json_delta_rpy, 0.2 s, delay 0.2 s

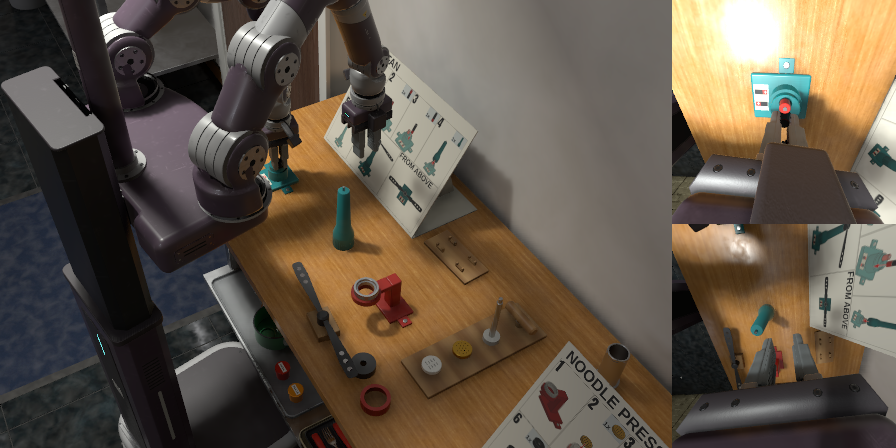R 423 -119 1064, 0 0 -100, 100 -8 0, 26. L 371 142 868, 0 1 -100, 95 -30 0, 13. Base. Camera -392 -1046 2121, 43 54 -72, 78 -62 0

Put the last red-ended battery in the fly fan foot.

{"left": {"position": {"x": -0.3, "y": 0.3, "z": -0.3}, "grip": 0.25}}
